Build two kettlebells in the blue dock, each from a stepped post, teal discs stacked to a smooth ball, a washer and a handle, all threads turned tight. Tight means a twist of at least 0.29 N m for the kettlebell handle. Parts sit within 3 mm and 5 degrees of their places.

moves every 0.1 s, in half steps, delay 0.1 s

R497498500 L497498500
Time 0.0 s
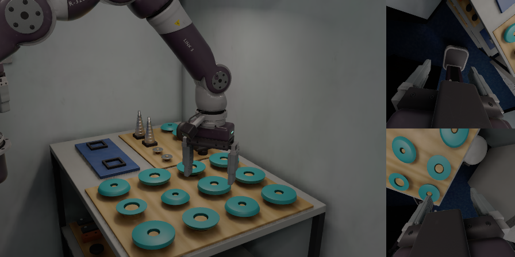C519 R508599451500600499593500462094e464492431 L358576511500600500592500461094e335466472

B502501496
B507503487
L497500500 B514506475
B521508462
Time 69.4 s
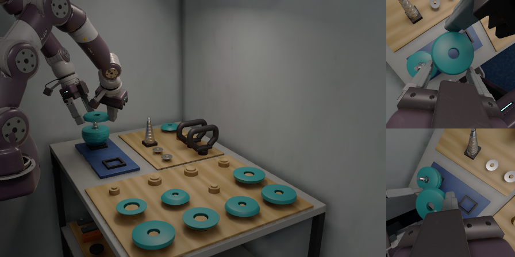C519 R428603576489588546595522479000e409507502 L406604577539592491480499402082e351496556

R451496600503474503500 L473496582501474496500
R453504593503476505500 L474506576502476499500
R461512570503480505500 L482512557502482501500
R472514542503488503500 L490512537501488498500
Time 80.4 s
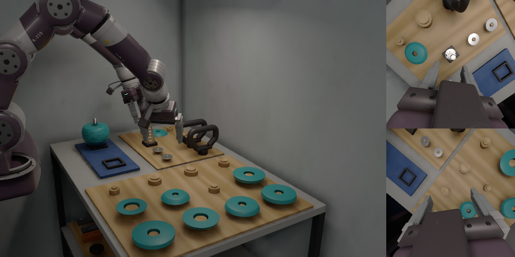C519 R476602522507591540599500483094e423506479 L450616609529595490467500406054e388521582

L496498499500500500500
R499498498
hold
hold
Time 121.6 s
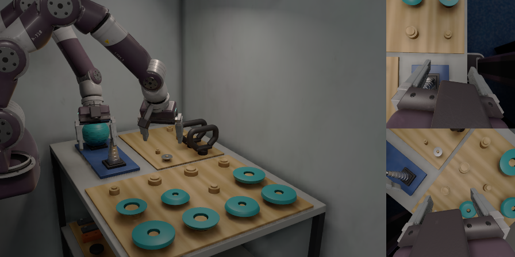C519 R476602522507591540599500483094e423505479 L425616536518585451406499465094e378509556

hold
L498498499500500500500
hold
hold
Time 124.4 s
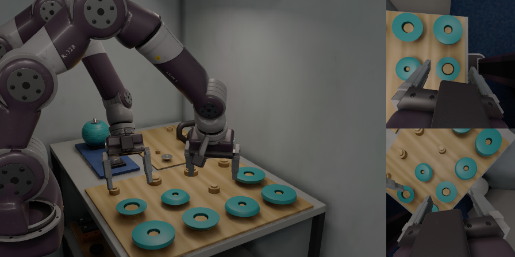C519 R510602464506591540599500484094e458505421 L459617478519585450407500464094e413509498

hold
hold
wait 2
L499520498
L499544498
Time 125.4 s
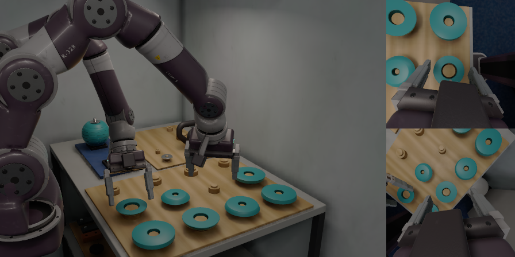C519 R510602464506591540599500484094e458505421 L460631477518585450406499465094e420518499

L496522501
hold
hold
L498498499500500500476
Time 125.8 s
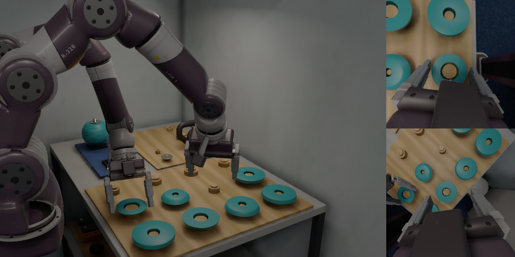C519 R510602464506591540599500484094e458505421 L459635477518585450406500465094e423522500

hold
hold
hold
L498496499
L498480501
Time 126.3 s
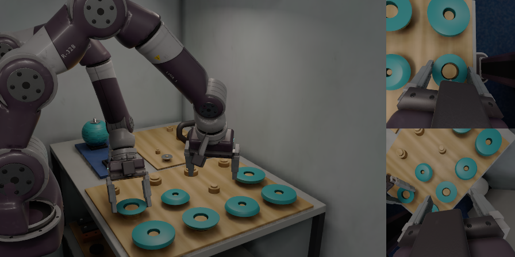C519 R510602464506591540599500484094e458505421 L459635477518585450406499465082e423522500

L497462510501496498500
L488446536501486498500
L477438564500478500500
L470440583499472502500
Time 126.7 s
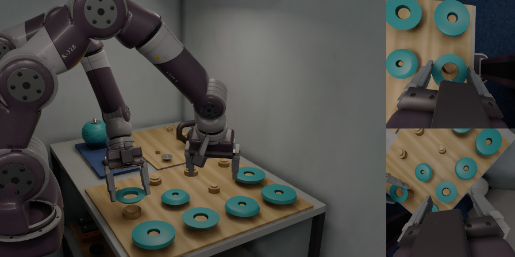C519 R510602464506591540599500484094e458505421 L458626483522585452409501459082e418517501

L469446593499468502500
L467452599500466500500
L467456599500466500500
L467458601502466501500
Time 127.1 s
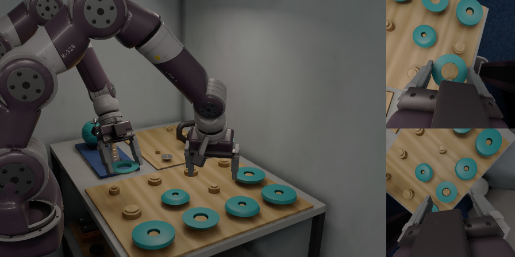C519 R510602464506591540599500484094e458505421 L450614506535584459424500435082e401506508

L465462600501464502500
L466464603501464502500
L466466603500464500500
L465470607500462500500
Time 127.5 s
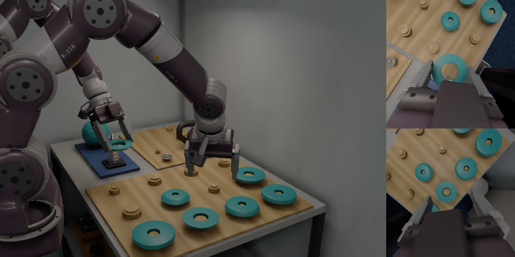C519 R510602464506591540599500484094e458505421 L444607525543585468441500420082e394503511

L463474606502462501500
L466482605502464501500
L467490599500466500500
L475502574502474501500
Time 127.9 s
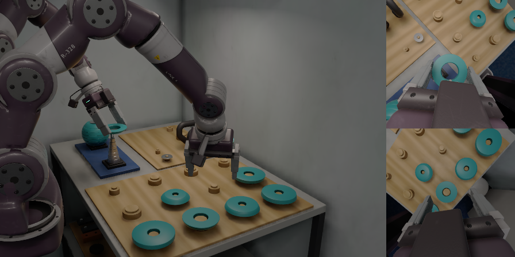C519 R510602464506591540599500484094e458505421 L436603550550584482467499406082e387503518

L483514545502482501500
L493512519
hold
L498496499
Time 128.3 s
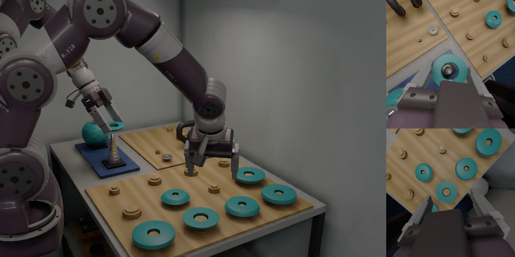C519 R510602464506591540599500484094e458505421 L434605556551585486475500403082e386505521

hold
hold
L499498498
hold
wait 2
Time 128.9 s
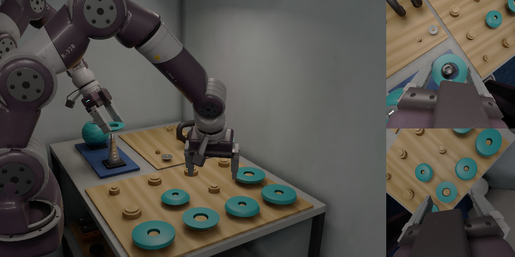C519 R510602464506591540599500484094e458505421 L434605556551585486475500403082e386505521

hold
hold
L499496498
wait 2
L499512498e507504512
L497532497e510512522
L495554496e514526531
L497568497e516536540
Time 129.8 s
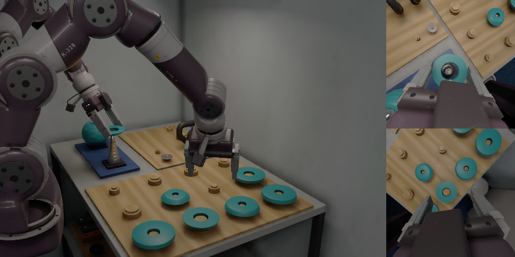C519 R510602464506591540599500484094e458505421 L434610556551585486474500403082e387506524

L497574497
L496574499
L496566499
L497554497
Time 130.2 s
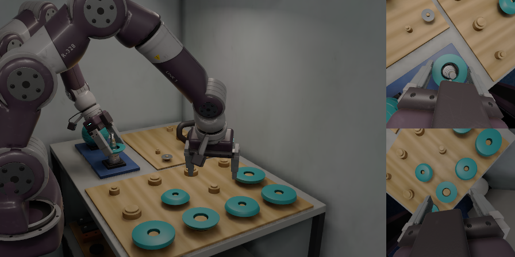C519 R510602464506591540599500484094e458505421 L434628556552584486474500403082e392518535

L497538497
L497524497
L499510498
L499502498499500502500
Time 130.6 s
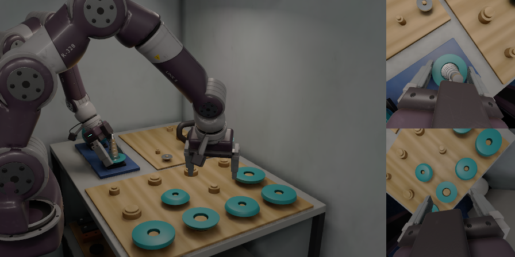C519 R510602464506591540599500484094e458505421 L434634556552584487475500403082e393522537

hold
hold
L498498499500500500500
hold
hold
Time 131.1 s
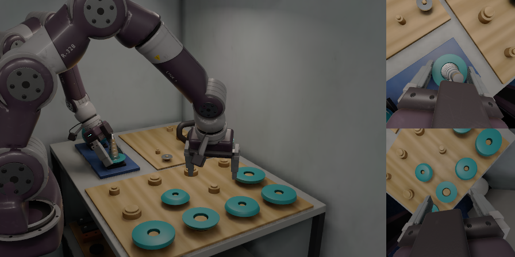C519 R510602464506591540599500484094e458505421 L433634556552584486474500403082e393522537

hold
L499496498500500500500
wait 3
L498496499500500500512
L498498499
hold
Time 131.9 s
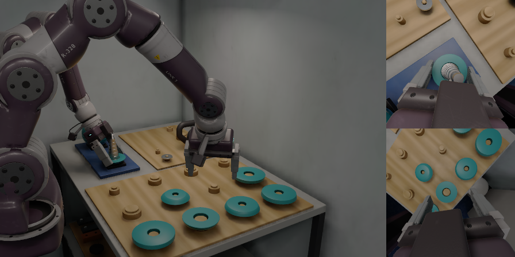C519 R510602464506591540599500484094e458505421 L433634556552585486475499403089e393522537

hold
hold
R499490498 L501488498502500501500
R499474498 L501468496
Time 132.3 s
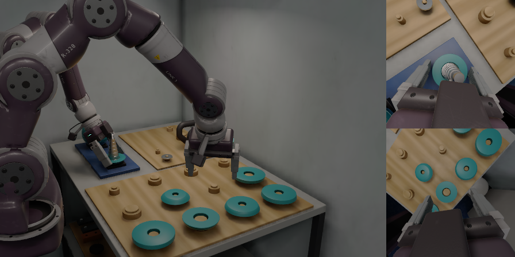C519 R510602464506591540599500484094e458505421 L433634556551585486475499403094e393522538

R499470498 L505440491
R499478498502502501500 L510414488
R501490496501504502500 L518408474500504500500
R504500495501506504484 L532414455499506502495
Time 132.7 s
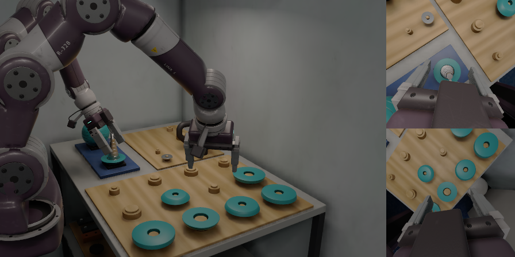C519 R510597464506591540598501482094e456503420 L436617553551585487474501403094e390510527

R506512493503508505500 L545436438501508504500
R508522494505512506484 L555460426501510504500
R508528494505514506500 L561478418499510502500
R506530493503512505483 L560494413499510502495
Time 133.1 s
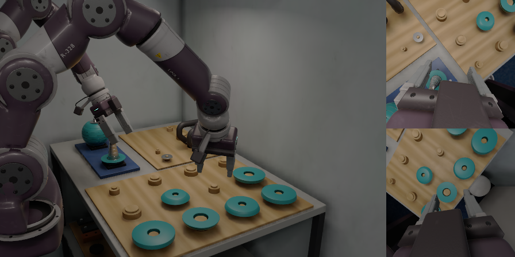C519 R512601463506591542597505476062e458505420 L445608541548587485469501405089e392504516

R506530493503512505500 L560506413501512502500
R506530493505514506483 L560514415501512502500
R506532493505514506500 L560518415499510502500
R508532494503512505473 L560520415499510502495
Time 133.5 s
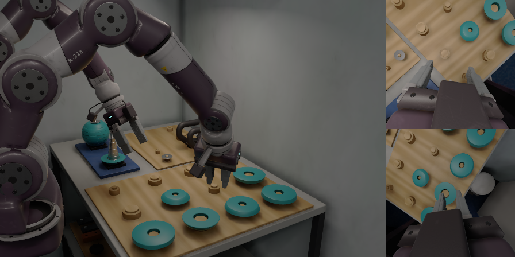C519 R514608462506590544594510466028e462508420 L459610522544588483462501408084e399503509

R508530494503512505500 L559522417501510502500
R506528493505512506500 L559524417501510502500
R506528493505512506500 L559524417499512502500
R506528493503512505500 L557526417499512502500
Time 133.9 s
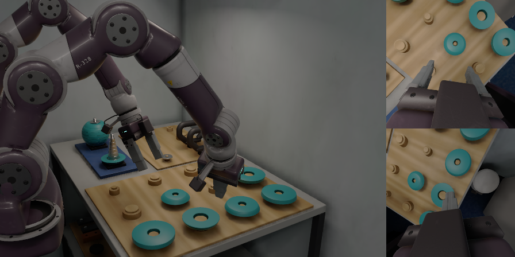C519 R515615461506589546590515459000e467512420 L472616505540590481455501411079e409507503

R506528495503514505500 L559528417501510502500
R506526495505514506500 L559528417501510502500
R508526494505512506500 L559526417500510500500
R506526493503512505500 L559526419500510500500
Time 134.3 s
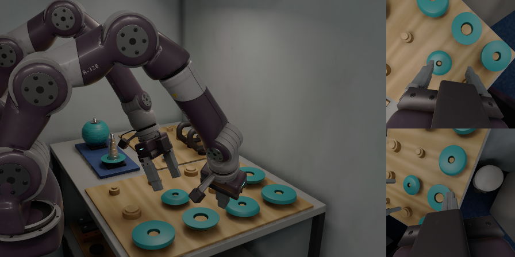C519 R517621460506588547584521450000e471516420 L484622487536591479448500415079e421513495

R506520495503510505500 L552522430499508502500
R503514497503508503500 L538516447499506502500
R501508498 L522510467500504500500
R498502499500502500500
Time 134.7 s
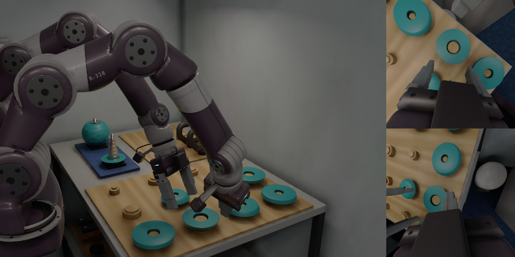C519 R519626459507587549580524445000e474520420 L494627473533592477444500417079e431519487

L501498498
hold
hold
hold
hold
